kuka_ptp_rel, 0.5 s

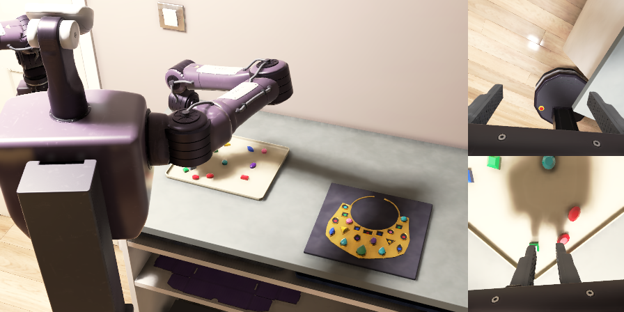R joints 86 41 -103 98 -74 -5 26, 469 -182 47, 0 0 -100, -86 -50 1, 25. L joints 123 39 -124 106 -72 21 153, 477 195 200, 0 0 -100, 0 -100 0, 110. Torso joints 783. Base. Camera -1090 -348 1320, 78 2 -63, 0 -100 -3

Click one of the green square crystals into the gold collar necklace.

R: PTP_REL {A1 -1.63, A2 -4.34, A3 -0.17, A4 -4.97, A5 0.96, A6 -0.11, A7 0.54}
